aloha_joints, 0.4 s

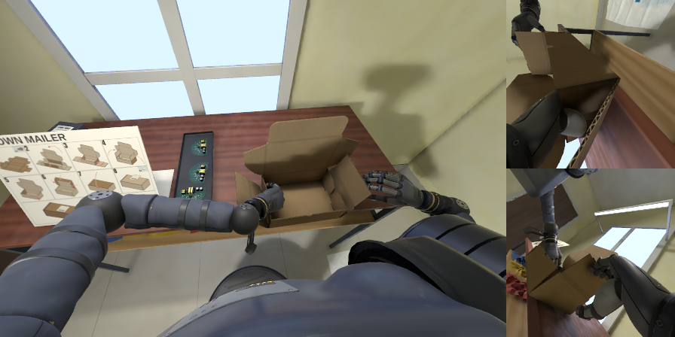R joints -35 33 45 87 144 -94 -109, 276 -437 919, 61 63 -48, 15 51 85, 72, tips 15 3 124, 21 90 125, 4 90 125, -12 91 122, -27 93 108. L joints 61 8 -106 111 5 -61 8, 387 -147 839, 74 -3 -67, 15 98 12, 0, tips 15 -37 125, 20 -50 125, 3 -48 123, -12 -47 120, -27 -48 108. Torso joints 706. Base. Head -16 54. Camera 117 -19 1408, 57 -16 -81, -28 -96 0
[1.056, 0.145, -1.850, 1.934, 0.087, -1.062, 0.137, 0.00, 0.015, -0.037, 0.125, 0.020, -0.050, 0.125, 0.003, -0.048, 0.123, -0.012, -0.047, 0.120, -0.027, -0.048, 0.108, -0.613, 0.584, 0.789, 1.511, 2.509, -1.648, -1.908, 0.75, 0.015, 0.003, 0.124, 0.021, 0.090, 0.125, 0.004, 0.090, 0.125, -0.012, 0.091, 0.122, -0.027, 0.093, 0.108, 0.706, 0.000, 0.000, 0.000, -0.281, 0.944]

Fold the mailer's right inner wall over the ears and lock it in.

[1.045, 0.145, -1.868, 1.906, 0.083, -1.054, 0.137, 0.00, 0.019, -0.072, 0.108, 0.019, -0.033, 0.117, 0.004, -0.044, 0.121, -0.012, -0.046, 0.120, -0.027, -0.048, 0.109, -0.530, 0.505, 0.710, 1.631, 2.486, -1.506, -1.960, 0.74, 0.015, 0.004, 0.124, 0.021, 0.090, 0.125, 0.004, 0.090, 0.125, -0.012, 0.090, 0.122, -0.027, 0.093, 0.108, 0.704, 0.000, 0.000, 0.000, -0.280, 0.943]
